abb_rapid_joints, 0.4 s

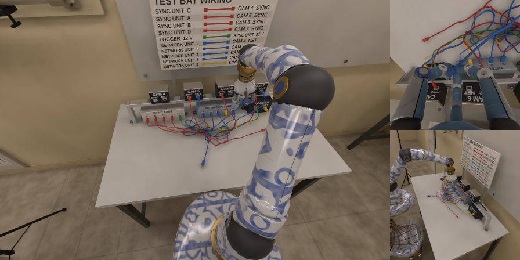R joints 33 30 26 83 -24 62 -48, 581 -171 1016, 13 -18 -98, 68 73 -4, 8, tips 0 -16 146, 8 7 144, -4 9 144. Torso joints 504. Base. Head -8 50. Camera 17 140 1524, 64 -9 -77, -14 -99 0
MoveAbsJ [32.6,29.9,26.2,83.4,-24.2,61.8,-47.6], vmax, fine, tool0;
g_MoveTo 8.3;
Set_thumb [0.0,-15.8,146.4];
Set_index [8.4,6.9,143.6];
Set_middle [-4.4,8.8,144.0];
Set_torso [504.1];
Set_base [0.0,0.0,0.0];
Set_head [-8.0,50.0];

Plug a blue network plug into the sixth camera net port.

MoveAbsJ [35.0,32.5,29.0,81.5,-26.3,57.8,-61.6], vmax, fine, tool0;
g_MoveTo 0.0;
Set_thumb [0.0,4.3,136.4];
Set_index [-7.6,-4.1,132.6];
Set_middle [10.6,-6.2,131.0];
Set_base [0.0,0.2,0.0];
